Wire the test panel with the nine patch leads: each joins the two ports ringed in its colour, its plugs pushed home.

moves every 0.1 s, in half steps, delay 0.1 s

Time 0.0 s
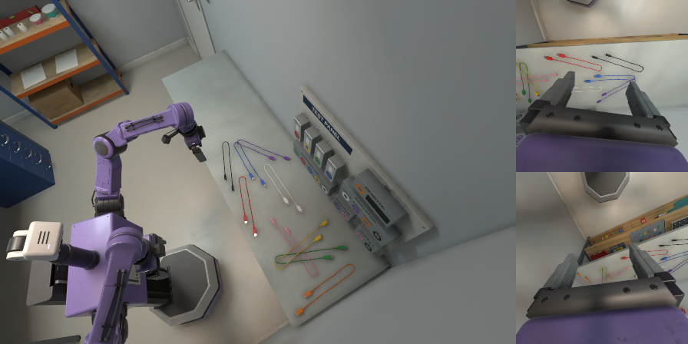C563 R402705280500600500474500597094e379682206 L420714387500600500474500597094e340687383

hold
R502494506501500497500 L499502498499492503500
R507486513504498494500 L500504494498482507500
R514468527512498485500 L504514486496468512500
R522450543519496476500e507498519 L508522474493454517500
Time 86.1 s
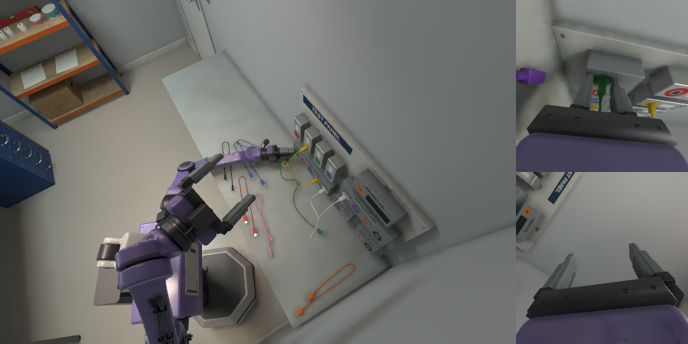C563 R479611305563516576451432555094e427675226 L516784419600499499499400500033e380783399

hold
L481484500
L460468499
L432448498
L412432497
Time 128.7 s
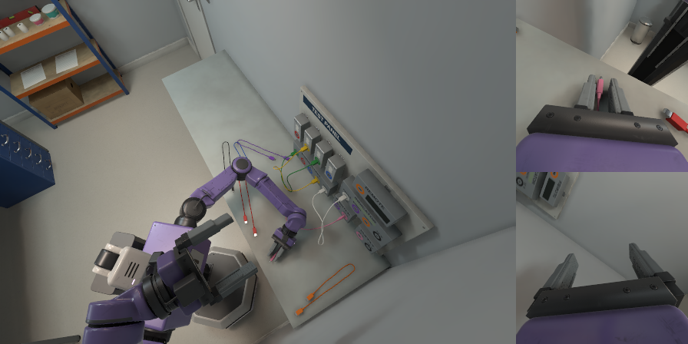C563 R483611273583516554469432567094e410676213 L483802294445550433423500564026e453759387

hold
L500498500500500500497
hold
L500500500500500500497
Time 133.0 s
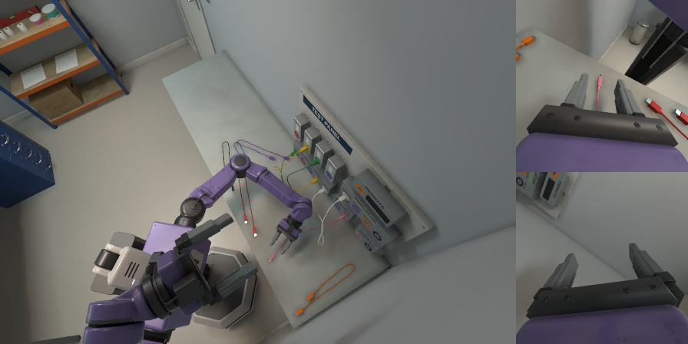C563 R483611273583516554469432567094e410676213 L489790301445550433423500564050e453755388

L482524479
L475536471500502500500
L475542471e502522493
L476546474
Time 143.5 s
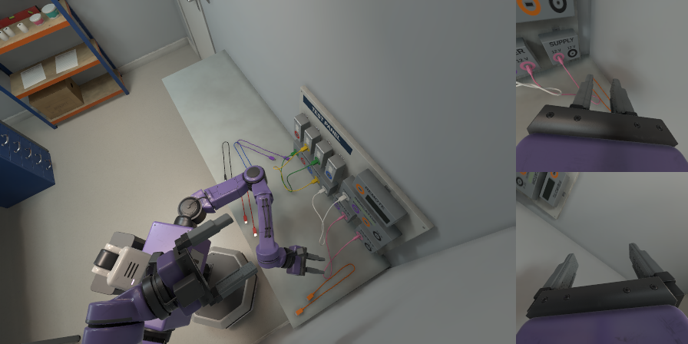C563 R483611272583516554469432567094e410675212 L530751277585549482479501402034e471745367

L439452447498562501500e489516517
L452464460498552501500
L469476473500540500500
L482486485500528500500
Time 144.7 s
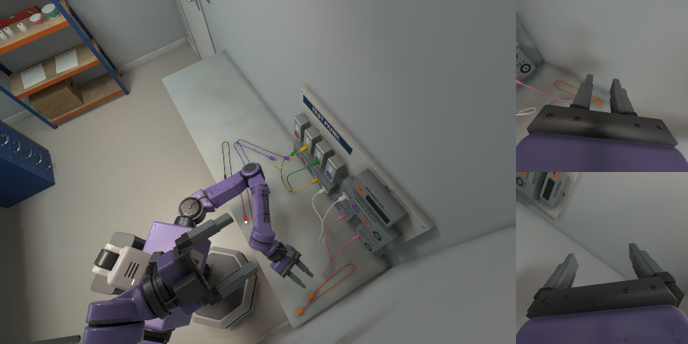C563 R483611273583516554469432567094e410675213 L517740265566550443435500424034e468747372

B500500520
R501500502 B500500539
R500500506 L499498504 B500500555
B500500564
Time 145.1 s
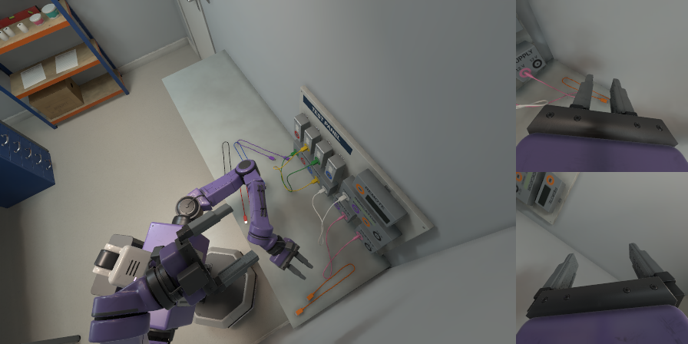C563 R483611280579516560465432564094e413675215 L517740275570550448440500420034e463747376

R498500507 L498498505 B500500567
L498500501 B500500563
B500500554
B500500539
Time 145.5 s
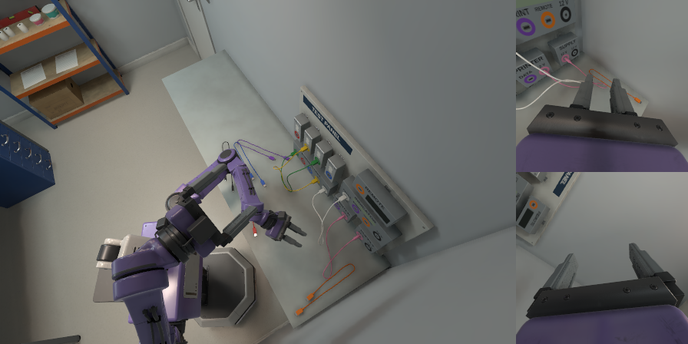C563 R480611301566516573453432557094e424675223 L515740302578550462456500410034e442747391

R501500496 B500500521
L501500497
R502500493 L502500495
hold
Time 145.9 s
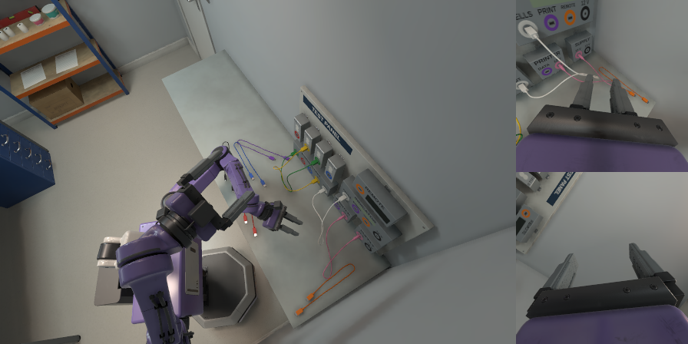C563 R478611306562516577450433554094e428675226 L513740310580550467462500408034e433747396

hold
hold
L497500503500500500517
L481504513501502502500
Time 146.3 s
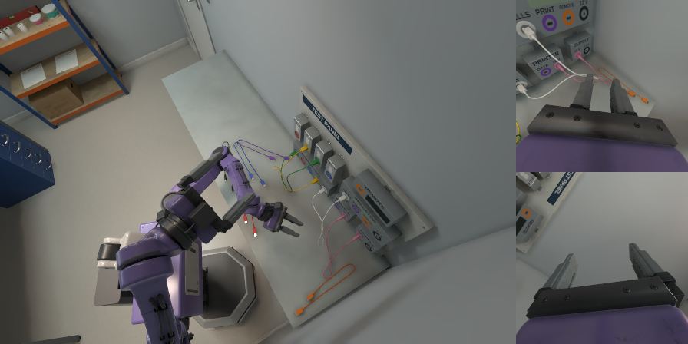C563 R478611306562516577450432554094e428675226 L513740309580550467461500408034e434747395

L464508530501502504500
L445512560503502509500
L433518587507504514500
L425524613510504522500e377474566
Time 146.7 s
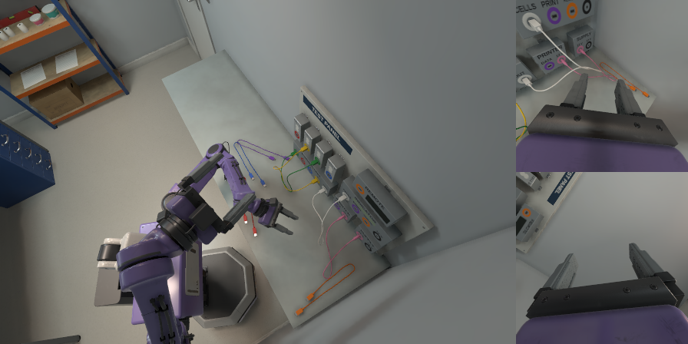C563 R479611305562516577450432554094e428675226 L507742315578552466460500408051e428747399

L422530627514504527500e359462558
L420530634513504531500
L420532636514504535500
L421534638514504535500
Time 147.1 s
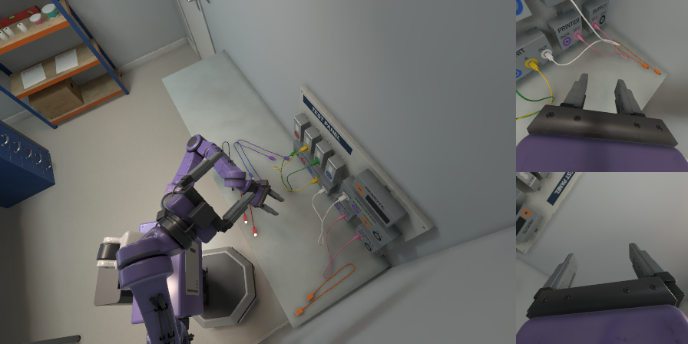C563 R478611306562516577450432554094e428675225 L494747336569566469458500409051e406742410

L420532640516506533500
L420534640514506527500
L419532638510506522500
L422532635
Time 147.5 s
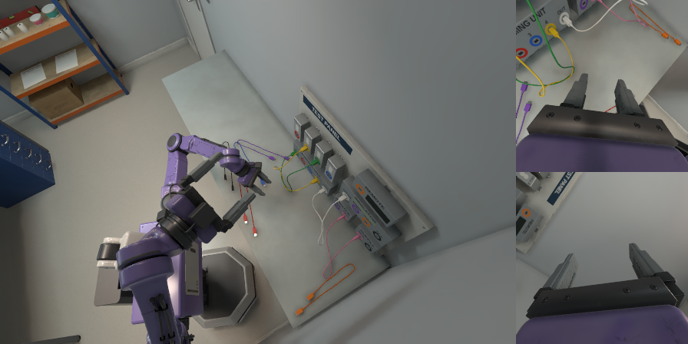C563 R479611306562516577450432554094e428675225 L480752360555579473455500410051e384739412

L424532635502504506500
L426534634498506494500
L428534633492506482500
L433538629483506470500e383520439
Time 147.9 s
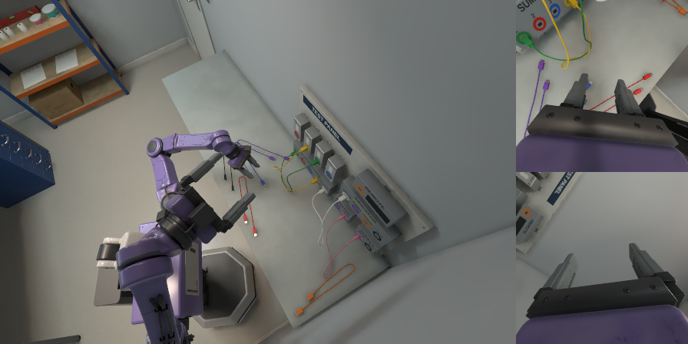C563 R478611305562516577450432554094e428675225 L468758383553580472453500412051e361738407

L439540627478506461500
L453550627477506457500
L473562624477506457500
L510578613482504468500
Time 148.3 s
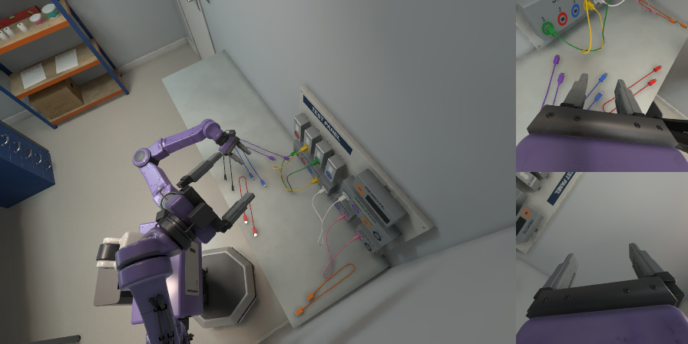C563 R478611305562516577450432554094e428675226 L458765405568562460449500414051e344743397

L543590599489504481500
L572592579495504491500e584508551
L587586561
L584574547502500499500
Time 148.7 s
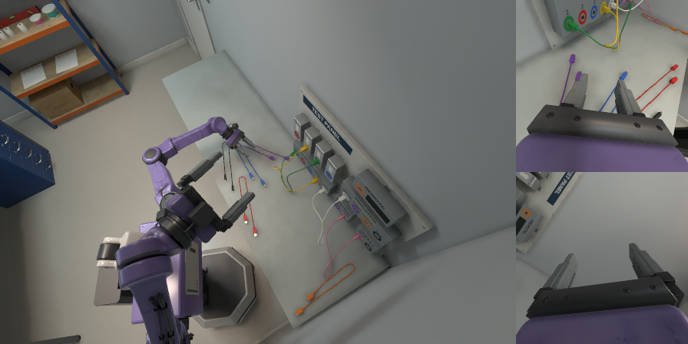C563 R478611306562516577450433554094e428675226 L465780422573549454447499415051e351750401

L574560536
L556546527
L541532520
L525518510
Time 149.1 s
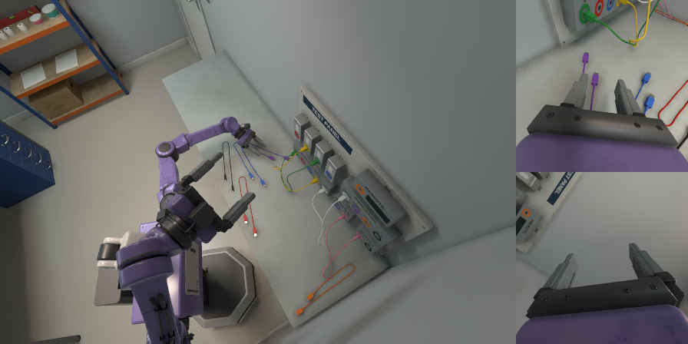C563 R478611306562516577450432554094e428675226 L476790428574549454447500415051e365749408

hold
hold
hold
hold
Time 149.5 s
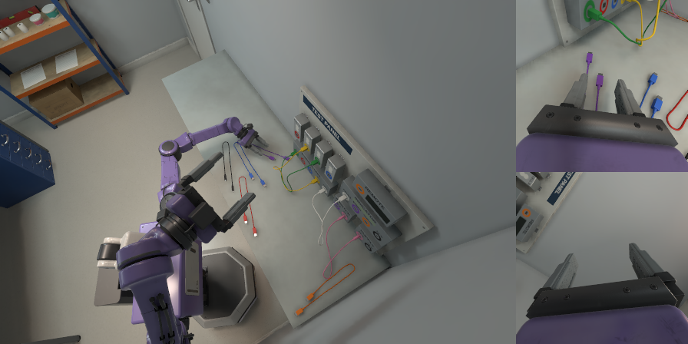C563 R478611306562516577450432554094e428675226 L478792429574550454447500415051e369749409

L516514490500500500478
L532528482
L544544474
L543550477
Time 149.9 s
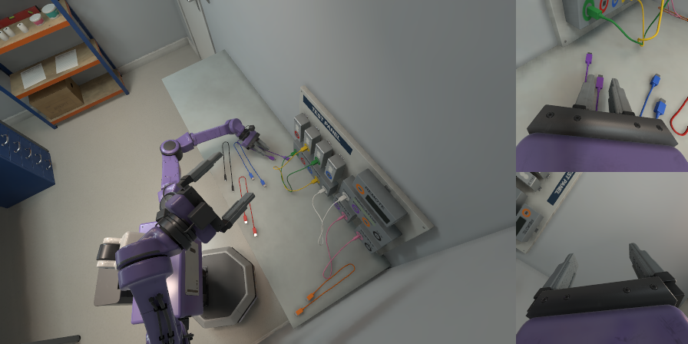C563 R478611306562516577450432554094e428675226 L482795427574550454447500415029e371748410

L529550481
L518542490
L507526495
hold
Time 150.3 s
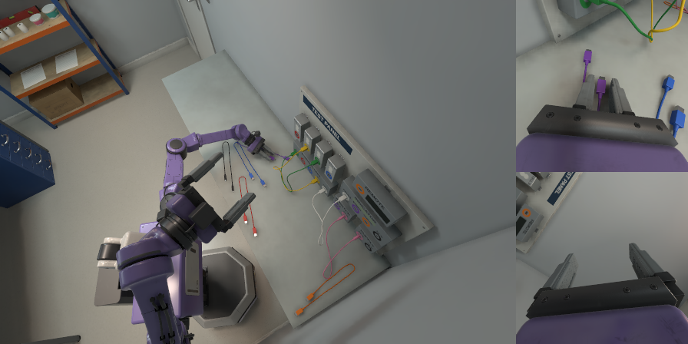C563 R478611306562516577450432554094e428675226 L487803424574550454447500415029e377748411

hold
L499502498501500502472
hold
hold
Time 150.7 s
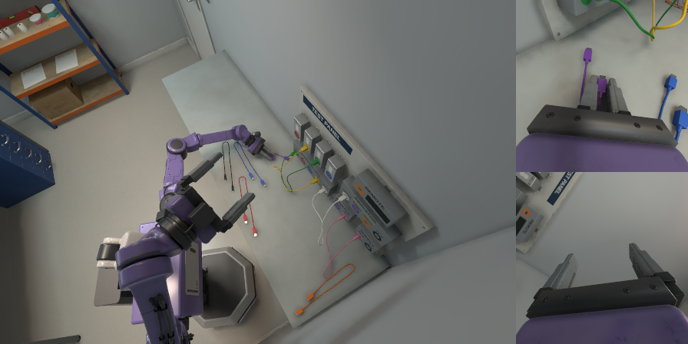C563 R478611305562516577450432554094e428675226 L487803424574550454447500415015e377748411

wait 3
L481484490
L460466476
L432446462e405512476
L408438450e386506464
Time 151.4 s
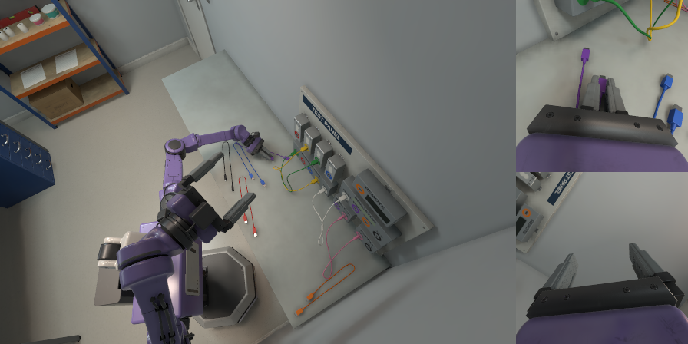C563 R479611306562516577450432554094e428675226 L484802423573550454447500415015e373749410

L392428440e375500451
L388418433e373492439
L405402427501496502500
L429388423503488508500
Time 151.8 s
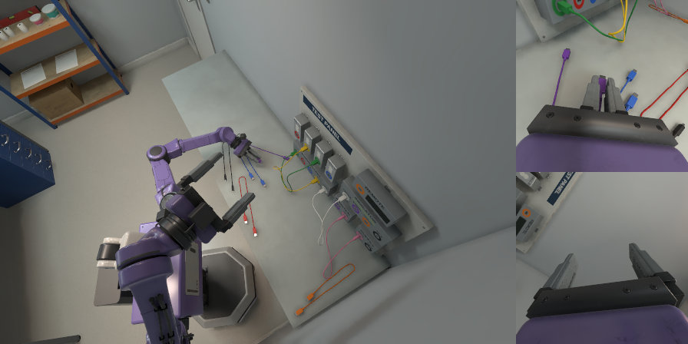C563 R478611306562516577450433554094e428675226 L468790414574550455448500415015e352749402

L461378418509480520500
L487376415516474533500e470428475
L507388417522472550500e515406507
L518404419523470560500e561402536
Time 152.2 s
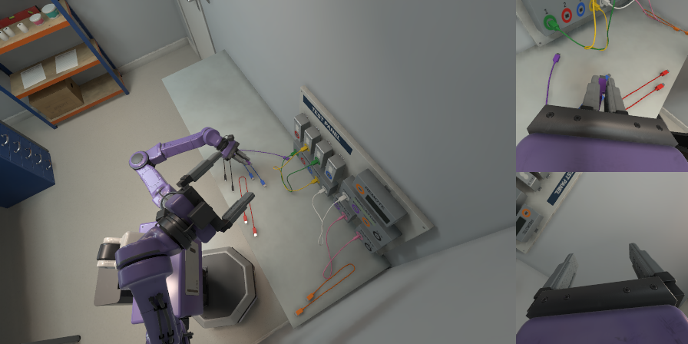C563 R478611306562516577450433554094e428676226 L459770401573559465457500410015e339742393

L527422421523470566500e607426564
L530432422521470567500e659468584
L530446424516470558500e694522587
L531458430510472547500
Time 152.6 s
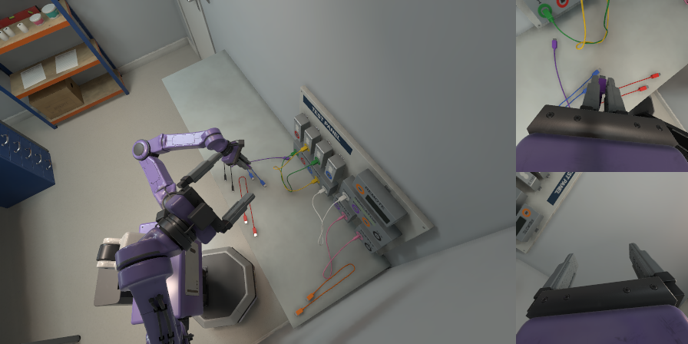C563 R478611305562516577450432554094e428675226 L462756387548586486473500404015e355729402

L531466430508472540500
Re499500498 L539472412502470531500e723566509
L555476383501466521500e703524480
L571488363502464499500e663488464
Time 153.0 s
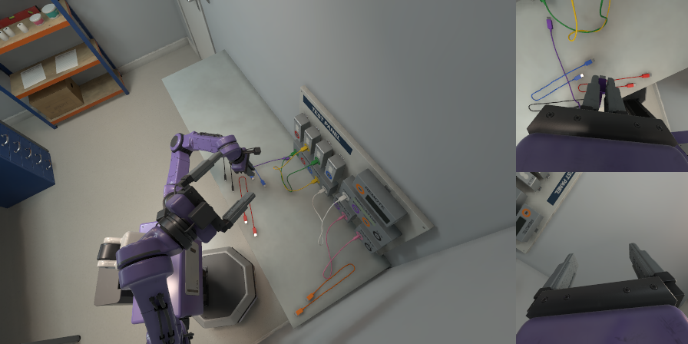C563 R478611306562516577450433554094e428675226 L467750375526597497489499401015e392741412

L579502358503462473500e624480461
L583518363506464451500e597494462
L583528374507466436500
L584536382511470428500
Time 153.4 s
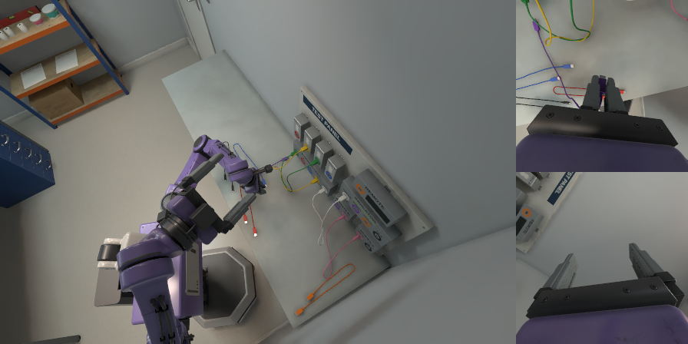C563 R479611305562516577450432554094e428675226 L481749351533594506512502401015e417739406

L585542386514472425500
L588552389517472428500
L592560394519472434500
L599568421518472447500
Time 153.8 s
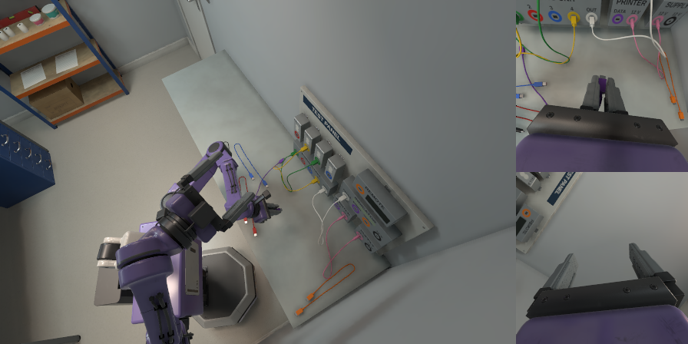C563 R478611306562516577450433554094e428675226 L495756332566572522531501405015e433741396

L611576455515472463500
L623574499510480480500e543550442
L630566539
L631558564501496497500
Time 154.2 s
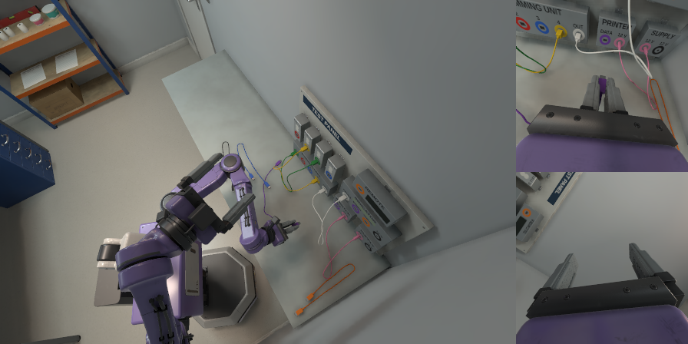C563 R478611305562516577450432554094e428675226 L514768321576551540547500412015e448743380

L630550575
L618546571
L604540561
L580532548
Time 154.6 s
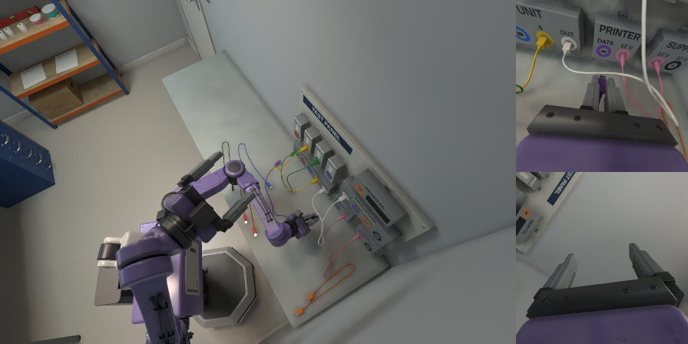C563 R478611306562516577450433554094e428676226 L536777332575550542549500413015e448753379

L563524540
L540518529
hold
hold
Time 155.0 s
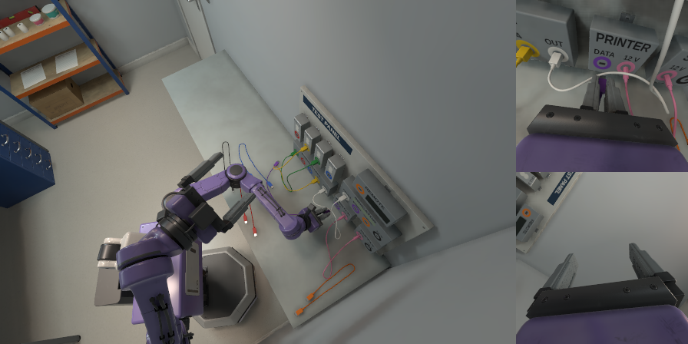C563 R478611305562516577450432554094e428676226 L548781339576550542549500413015e448757377

hold
hold
hold
hold
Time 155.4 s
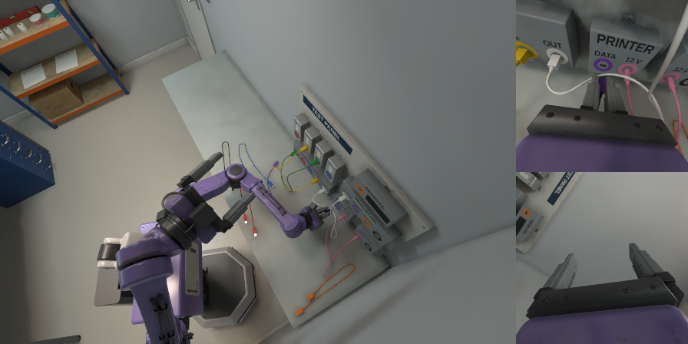C563 R478611305562516577450432554094e428676226 L548782339576550542548500412015e448757377

L509500507
L517500511502502499500
L522500514
L522500514501502497500e501510496
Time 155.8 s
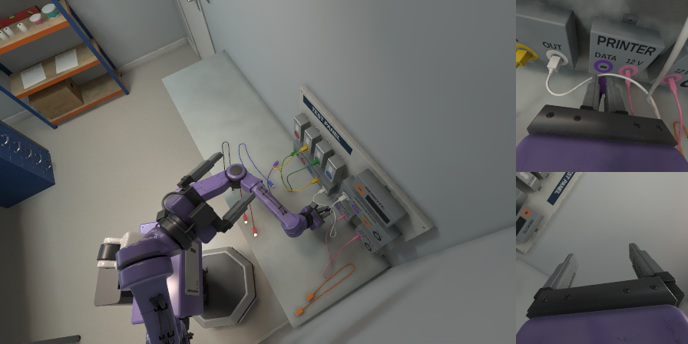C563 R478611305562516577450432554094e428676226 L550782340576550542548500412015e448757377

L519500512
L516498509
L513498508
L510498505
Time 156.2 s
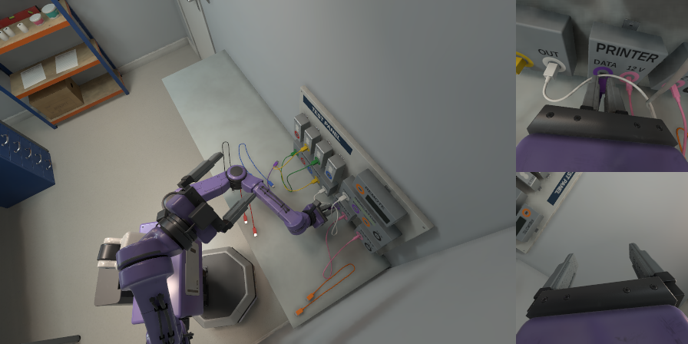C563 R478611305562516577450432554094e428676226 L553782343577549541548500412015e448759376

L510500503
L508500504
hold
hold
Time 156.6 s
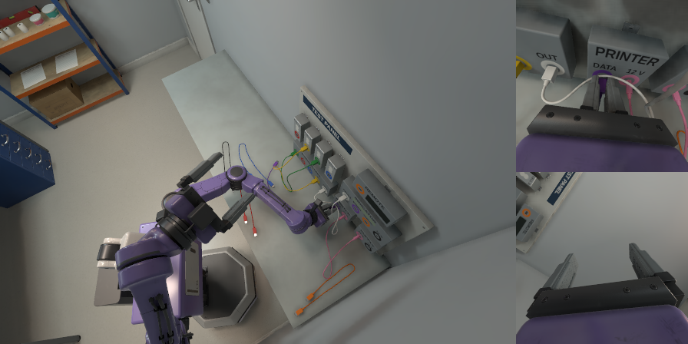C563 R478611305562516577450432554094e428676226 L554782343577549541548500412015e449759375

hold
L510500505
L515500507
L519500510
L522500514
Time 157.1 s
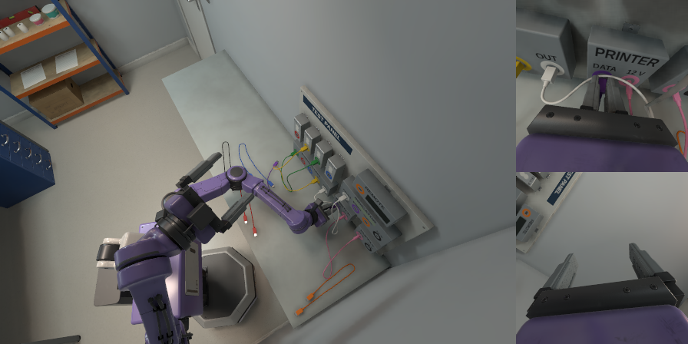C563 R478611305562516577450433554094e428676226 L555782343576550541548500412015e449759375

L524500513
L524500513
hold
L517500511
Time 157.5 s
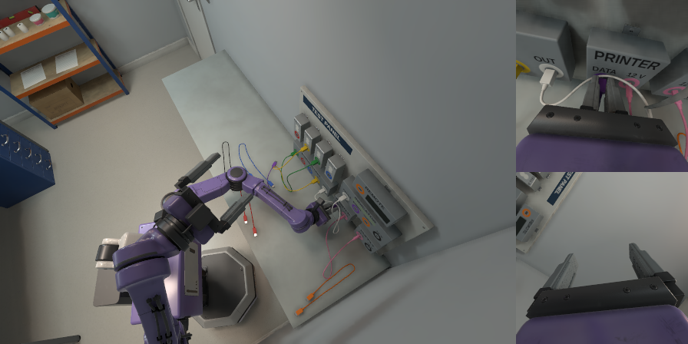C563 R477610305562516577450433554094e428676226 L556782344576550541548500412015e449758374

hold
hold
L513500508
L508500506
L503500501
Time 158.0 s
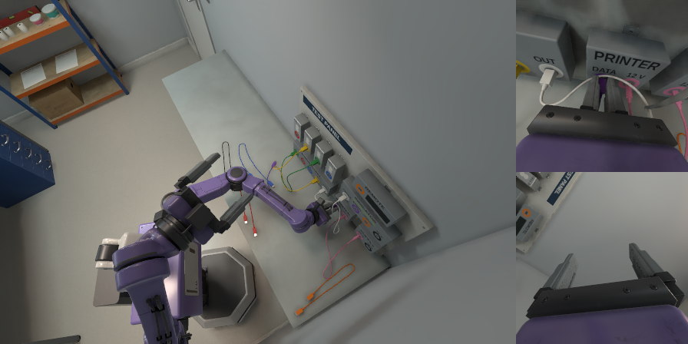C563 R477610305562516577450433554094e428676226 L556782344576550541548500412015e450758374

L498500501
L496500499501500497500
L495500498
hold
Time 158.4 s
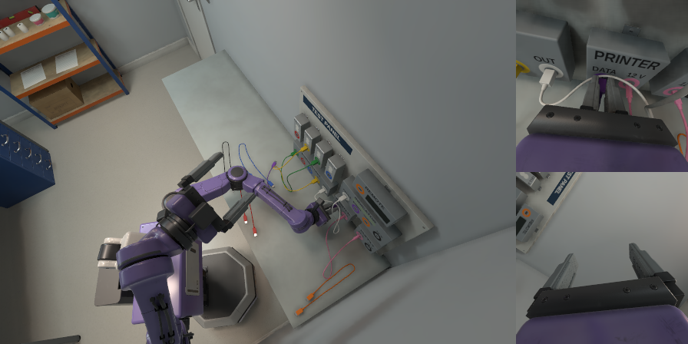C563 R479611306562516577450432554094e428676226 L556782344577549541548500412015e449758375

hold
L498498501500500500500
hold
hold
hold
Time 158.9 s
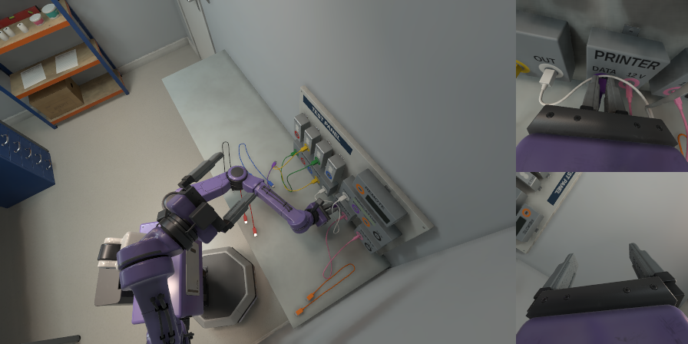C563 R479611305562516577450432554094e428676226 L556782344577549542548500412015e449758375

L498500501
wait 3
L498500501500500500518
hold
hold
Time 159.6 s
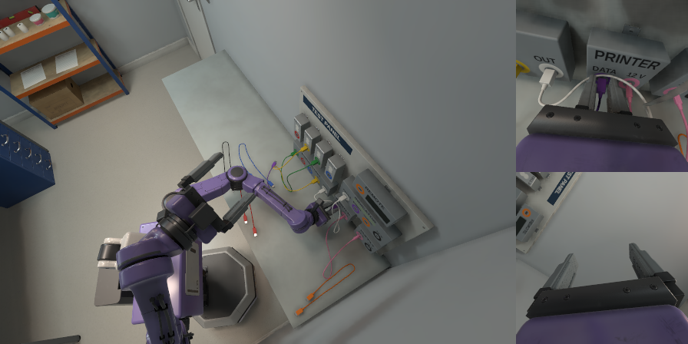C563 R478611305562516577450432554094e428676226 L556782344577549542548500412033e449759375

L500498500
hold
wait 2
L474498486
L448494472
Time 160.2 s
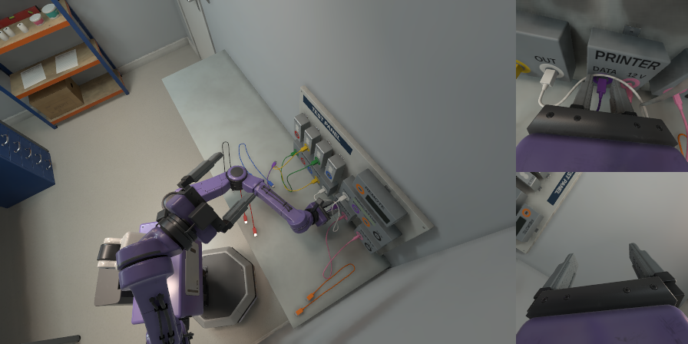C563 R478611305562516577450432554094e428676226 L556782344577549542548500412033e449758375

L414492454
L393488442
L374488432
L364486425e498472511
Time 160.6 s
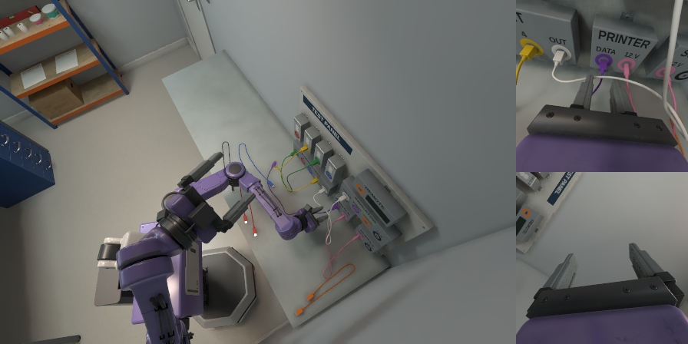C563 R478611306562516577450432554094e428676226 L541780336577548541547500412033e447757379

L358486422e506462500
L357482425501498502500e513456489
L359462443501494502500e516430486
L364438467501490502517
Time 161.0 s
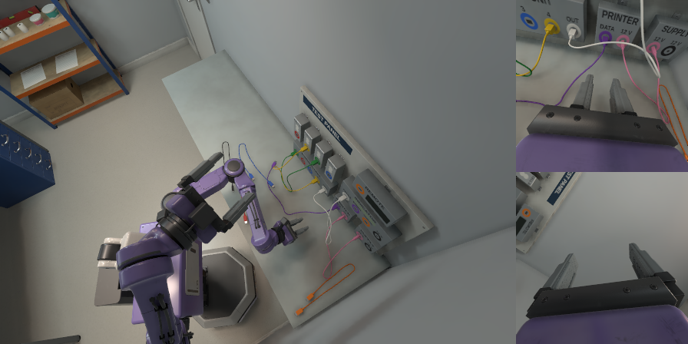C563 R478611306562516577450432554094e428676227 L517777323577548541547500412033e447751380

L380410508499480503500
L398394546499472503500e469352513
L417390584499464503500e440344529
L428394610501460502500e413352541
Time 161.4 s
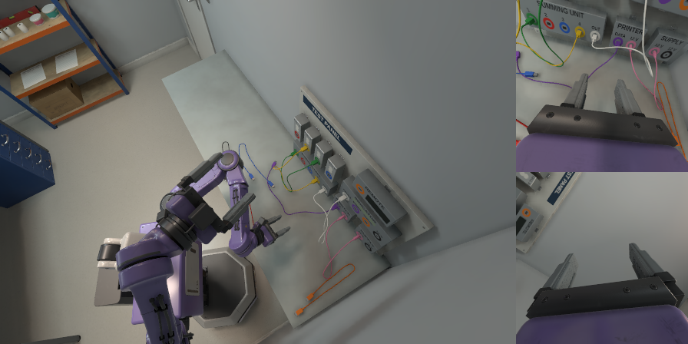C563 R478611305562516577450432554094e428676226 L498762325572549549556500417050e447733380

L437404630501458502500e393380550
L443416641501458502500e378406557
L448432649499460503500e373440561
L450448655498460501500
